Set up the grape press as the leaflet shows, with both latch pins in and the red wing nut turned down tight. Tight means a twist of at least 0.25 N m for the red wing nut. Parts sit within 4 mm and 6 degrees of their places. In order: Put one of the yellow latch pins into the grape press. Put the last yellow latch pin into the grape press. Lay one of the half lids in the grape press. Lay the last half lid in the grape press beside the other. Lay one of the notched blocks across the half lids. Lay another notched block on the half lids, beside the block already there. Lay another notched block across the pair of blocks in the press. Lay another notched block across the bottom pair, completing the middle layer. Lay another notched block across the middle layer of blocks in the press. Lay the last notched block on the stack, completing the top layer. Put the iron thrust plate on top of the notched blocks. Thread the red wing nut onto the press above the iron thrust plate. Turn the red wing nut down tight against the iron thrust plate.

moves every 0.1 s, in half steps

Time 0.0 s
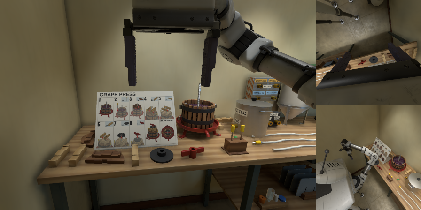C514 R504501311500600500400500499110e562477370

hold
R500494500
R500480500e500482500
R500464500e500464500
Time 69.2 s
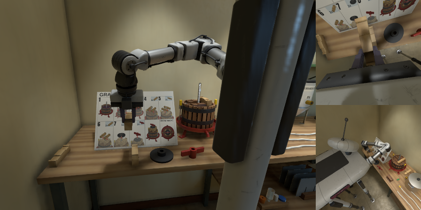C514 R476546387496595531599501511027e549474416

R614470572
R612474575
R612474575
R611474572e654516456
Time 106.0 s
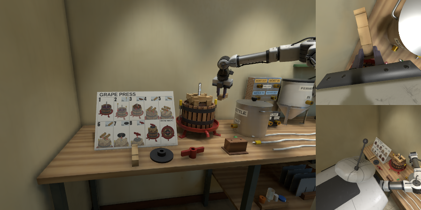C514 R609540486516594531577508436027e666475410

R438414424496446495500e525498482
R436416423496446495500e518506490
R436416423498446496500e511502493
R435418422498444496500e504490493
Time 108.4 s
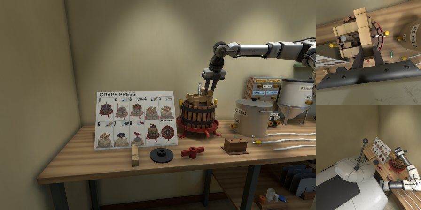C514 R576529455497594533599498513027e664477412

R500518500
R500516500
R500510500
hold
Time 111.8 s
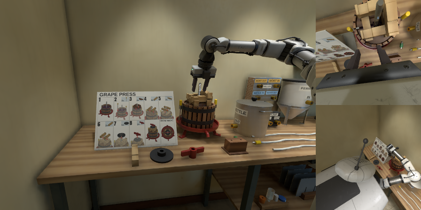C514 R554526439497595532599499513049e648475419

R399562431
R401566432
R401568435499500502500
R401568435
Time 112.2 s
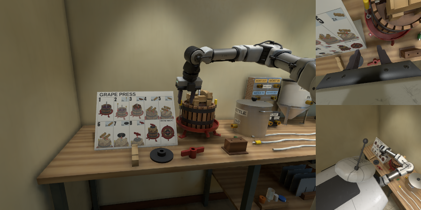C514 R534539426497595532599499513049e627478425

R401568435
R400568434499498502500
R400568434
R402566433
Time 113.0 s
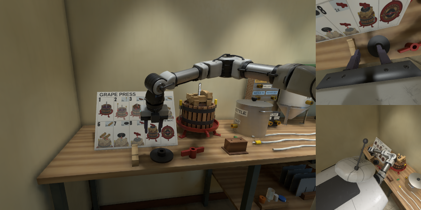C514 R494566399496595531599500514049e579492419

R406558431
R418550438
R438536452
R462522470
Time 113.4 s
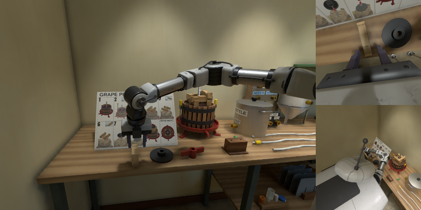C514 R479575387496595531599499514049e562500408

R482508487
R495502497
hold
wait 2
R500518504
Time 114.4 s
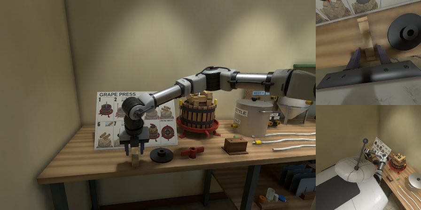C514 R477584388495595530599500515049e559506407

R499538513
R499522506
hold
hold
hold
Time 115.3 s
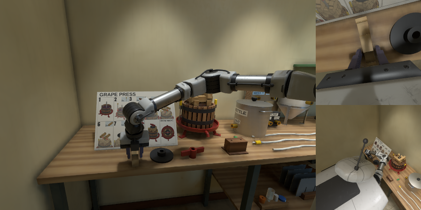C514 R477590390495595530599500516041e559508407

R500500500500500500460
R500500500
hold
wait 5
R500480500
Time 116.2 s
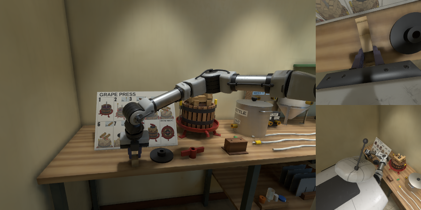C514 R477590390495595530599500516027e559508406

R503458502
R515438514
R531432525
R552422542
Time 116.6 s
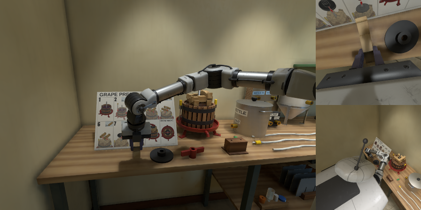C514 R480579392495595531599500516027e563502410

R567416551500502500500
R579414556
R583418556
R586420555
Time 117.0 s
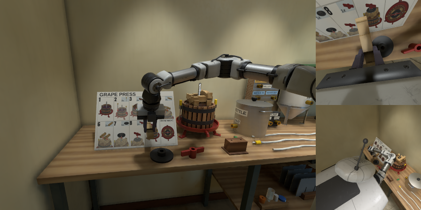C514 R495562403495595530599501515027e580492419

R589424555
R590424556500502500500e603462526
R591426554
R593426555
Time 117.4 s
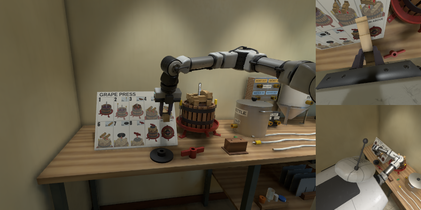C514 R513547414494595530599501514027e601483425

R593426555501502498500
R590424556
R590426556
R590432560499502497500
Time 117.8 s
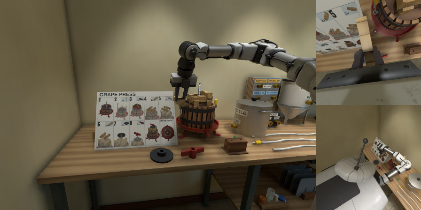C514 R531532424495595531599501513027e623476424

R589442569
R582458585500502500500
R575478598
R562500604500502500500
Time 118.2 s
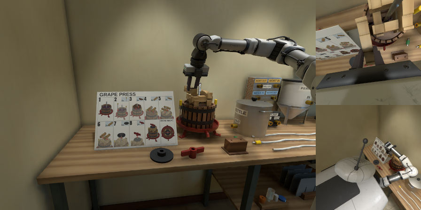C514 R548523441495595530599501512027e641475421

R548514600e536528498
R534516580e520526502
R521512554
R510506527
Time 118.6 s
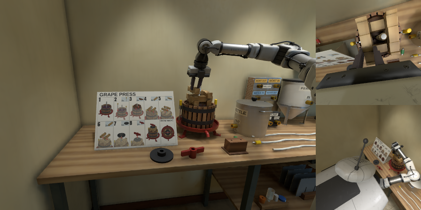C514 R556525457496595530599501512027e646479421

R502502508
hold
hold
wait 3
R501504498
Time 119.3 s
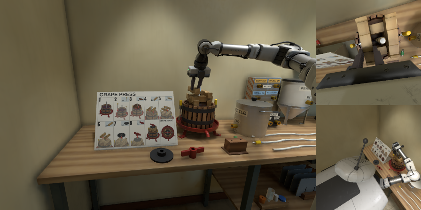C514 R556526458496595530599501512027e646479421

R499510497501500498500
R499514497
R498514499503498499500
R500516500
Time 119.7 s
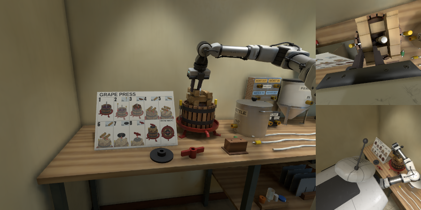C514 R556528458497595531599500512027e646480421

R500518500500500500500
R500518500
R500516500
R500510500
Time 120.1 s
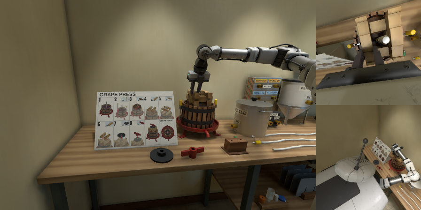C514 R556532458497595531599500512027e646482422

hold
hold
R500502500500500500511
hold
hold
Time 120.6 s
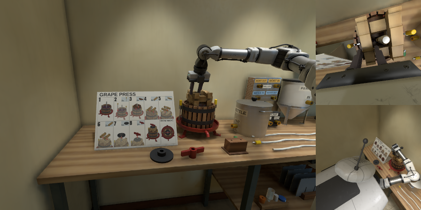C514 R556532458496595531599500512038e647482422

hold
R501490498
R501472491
R498450483500498500523
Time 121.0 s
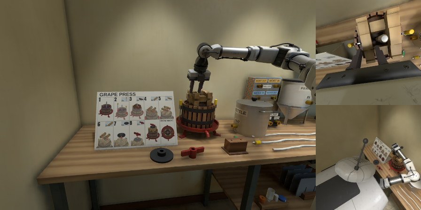C514 R556529457496595531599500512045e647481421

R491436476498496499500
R476440462497494498500
R451460441492490498500
R430488422489488498500
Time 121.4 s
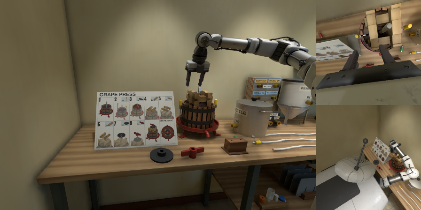C514 R550518447496596527598500517061e642475421

R418512410489486498500
R415528404489486498500
R413536403490486497500
R415540404489488498500e411518513
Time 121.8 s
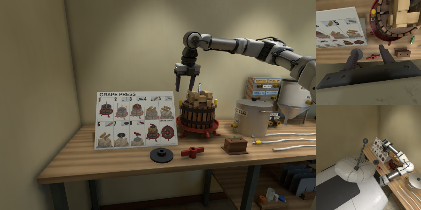C514 R533524428495598520596499527061e627475424

R415542404489488498500e406522510
R418548407489486498500e406526505
R422558412490486497500e407528501
R432578423489486496500
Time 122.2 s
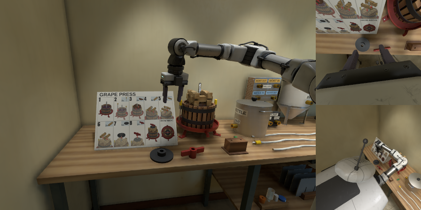C514 R516535410496599513594499535061e608480425

R442594433489484496500
R456610449489484496500
R470620464490486497500
R483624478490488497500
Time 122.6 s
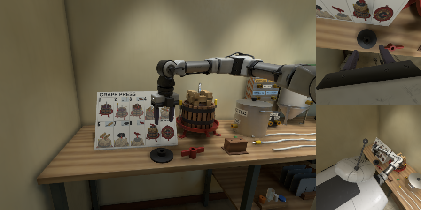C514 R508557401498600505589499545061e595491425

R490620485492488498500
R494602490492488498500
R497576494
R498544499498496499500
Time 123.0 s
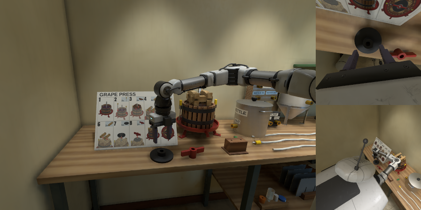C514 R507576399500600501586500550061e592502425

R498518499
hold
hold
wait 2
R501516498497500501500
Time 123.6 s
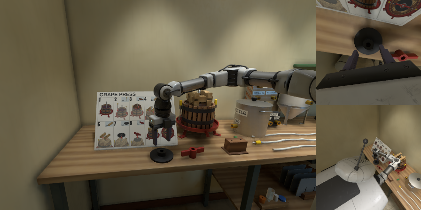C514 R507577399500600501586499551061e592504425

R501536498
R501552498
R499552497
R501548498
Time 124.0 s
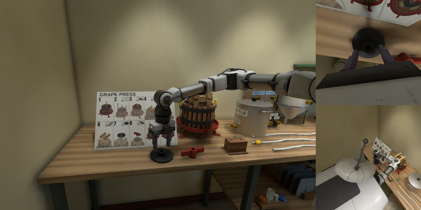C514 R507586398500600500586500551061e591508425

R500538500
R500524500
hold
hold
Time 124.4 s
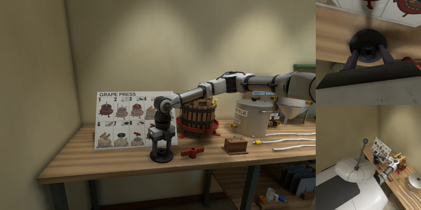C514 R507591398500600500586500551061e591511424

hold
R500498500500500500460
R500500500500500500460
R500500500500500500460
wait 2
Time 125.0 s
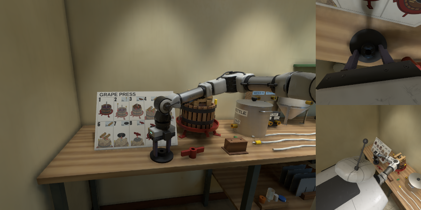C514 R507591398500600500586500551050e591511424

R500500500500500500460
R500500500500500500461
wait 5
R500478500
R502452504
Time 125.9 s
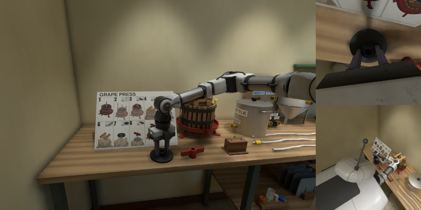C514 R507591398500600500586500551040e591511424

R511422516e523464509
R527402530500498500500
R541388545
R549382554500496500500
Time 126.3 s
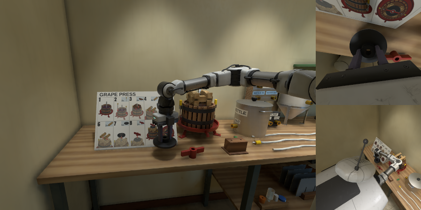C514 R512573403500600499586500552040e598502427

R555384560
R557384561500496500500
R558386562
R558388562500496500500
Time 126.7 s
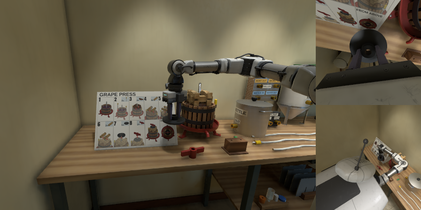C514 R523551415500600499584501554040e612490428

R557388564e561458494
R557388564
R559388565500498500500
R559390565503496499500
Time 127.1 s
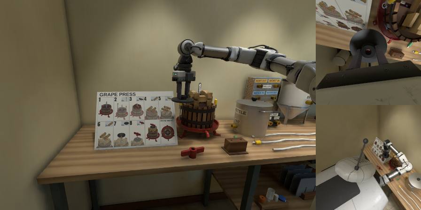C514 R535529428500600499583501555040e624482426

R562394569503496499500
R564402573
R572422582500496500500
R578442592500496500500
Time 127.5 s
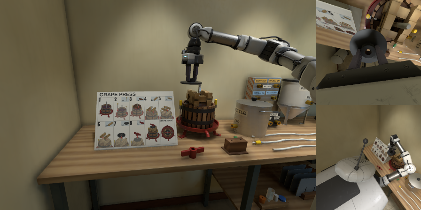C514 R548510443500600500582500558040e633474423

R582474597500496500500
R577498594
R559514574
R539514548500498500500
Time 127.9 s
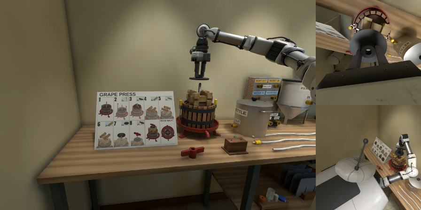C514 R563508461500600499581501559040e640476422

R519508523
hold
hold
R498496499
hold
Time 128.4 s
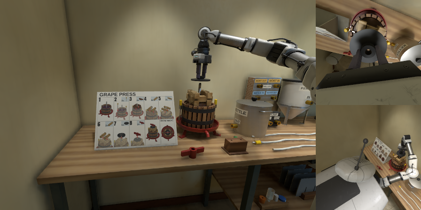C514 R565510464500600499580500560040e641477422

hold
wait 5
R499502497
R500508496
R501512498
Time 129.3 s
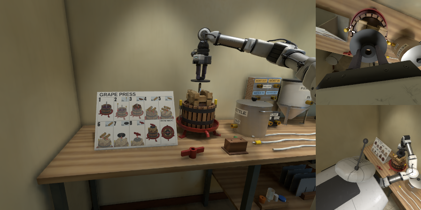C514 R565511464500600499580500560040e641477422

R501512498
R500514500
R501518498e505500499
R501526498e508492495
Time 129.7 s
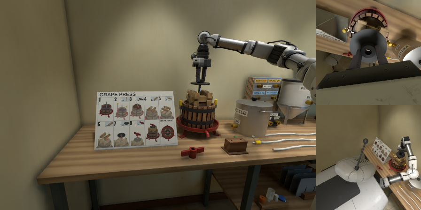C514 R565516464500600499580501560040e642479422

R501534498e508498498
R500536500e506510501
R500534500e505514503
R500526500
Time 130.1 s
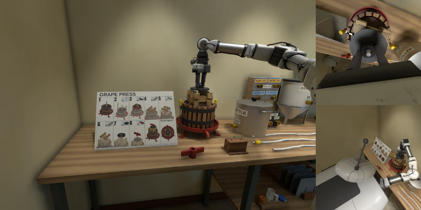C514 R565523464500600499580501560040e644480422

R501516498
R501506498
hold
hold
R500500500501500498511
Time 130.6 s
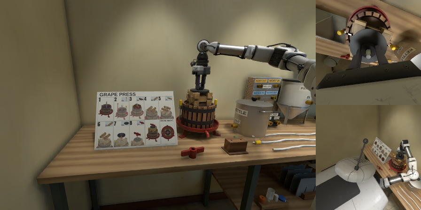C514 R565525464500600499580500560040e644481422

hold
hold
hold
hold
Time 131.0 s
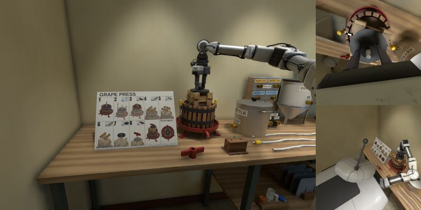C514 R565525464500600500580500560051e644481422

hold
R500490500
R500470500
R499442497500500500505
R498418492500498500500
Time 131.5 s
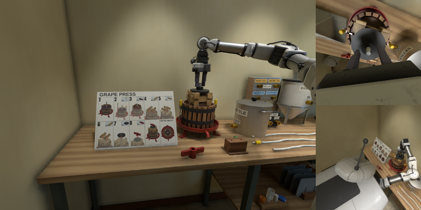C514 R565520463501600500580500560051e643478422

R493418480500492500500
R484438460500484500500
R475478436500474500500
R465518414500464500500
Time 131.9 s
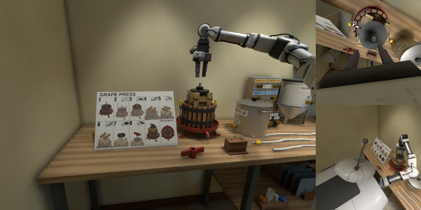C514 R562508456500600500574500568056e641472420

R458550401500456500500
R456566397500454500500
R458574398500454500500
R458578398498456499500
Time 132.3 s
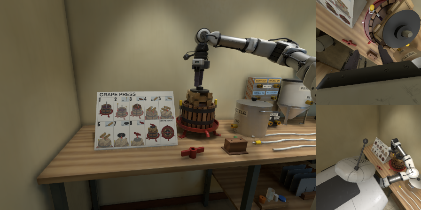C514 R554519436500600501549499587056e641477422

R458580401497456501500
R459582404499454502500e467548520
R465588410500454500500
R473596417500454500500
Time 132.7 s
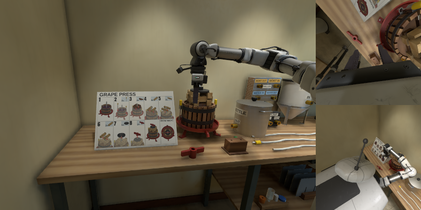C514 R547534419500600501524499597056e635486426

R481606426500454500500
R488616437499454502500
R495618446499456502500
R498614452500458500500
